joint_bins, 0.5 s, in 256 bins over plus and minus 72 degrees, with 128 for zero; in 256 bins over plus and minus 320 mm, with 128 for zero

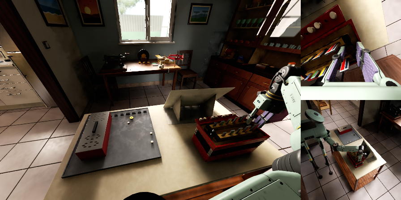R joints 88 104 -82 49 -84 105 -13, 526 -586 182, 0 0 -100, -40 -92 0, 30. Torso joints 615. Base. Camera 243 -11 571, 81 -11 -58, -13 -99 0

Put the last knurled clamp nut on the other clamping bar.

126 135 131 129 132 135 134 75 128 128 128 128
